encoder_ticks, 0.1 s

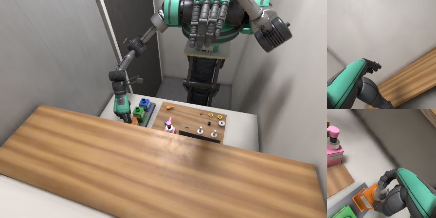R joints 34 44 -22 85 55 -67 -9, 570 -319 168, -1 -2 -100, 93 36 -2, 40, tips 15 19 124, 24 75 125, 7 74 125, -10 40 61, -21 39 56. L joints 96 8 -48 83 25 -96 46, 582 2 624, 50 0 -87, -87 0 -50, 96, tips 15 12 123, 21 -106 124, 4 -106 125, -13 -107 122, -28 -104 102. Torso joints 354. Base. Camera 980 46 855, -57 -23 -78, -28 96 -8
2439,2550,1795,3019,2674,1283,1944,40,15,19,124,24,75,125,7,74,125,-10,40,61,-21,39,56,3140,2144,1504,2997,2338,951,2569,96,15,12,123,21,-106,124,4,-106,125,-13,-107,122,-28,-104,102,354,0,0,2048

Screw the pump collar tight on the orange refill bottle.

2536,2520,1776,2844,2890,1198,1508,31,15,25,124,24,71,125,7,71,125,-10,40,66,-22,39,59,3140,2145,1504,2996,2338,951,2568,96,15,12,123,21,-106,124,4,-106,125,-13,-107,122,-28,-104,102,354,0,0,2048
